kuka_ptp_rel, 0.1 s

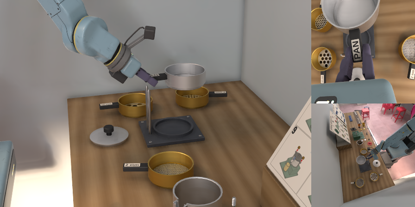R joints -62 27 -46 133 165 24 25, 529 159 168, 75 7 -66, 10 -99 1, 17. Torso joints 491. Camera 350 -822 552, 17 90 -41, 98 -20 -3

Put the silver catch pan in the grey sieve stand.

PTP_REL {A1 -5.49, A2 2.57, A3 -4.32, A4 0.34, A5 -0.12, A6 -0.87, A7 5.16}
GRIP(0.0)
